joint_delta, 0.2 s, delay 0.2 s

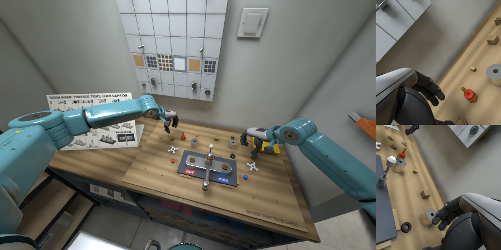R joints 57 38 -52 95 54 -66 10, 561 -163 114, 0 0 -100, 82 57 0, 42, tips 15 18 124, 24 75 126, 6 75 125. L joints 78 46 -83 91 55 -53 39, 595 223 114, 0 0 -100, -97 25 -1, 38, tips 15 -21 124, 24 -74 125, 6 -74 125. Torso joints 316. Base. Camera 146 21 578, 72 18 -67, 24 -97 0

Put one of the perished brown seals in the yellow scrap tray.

R528415457581406407661500t499500500i500500500m500500500 L500568509543532505467499t500501500i500501500m500501500 B500500500
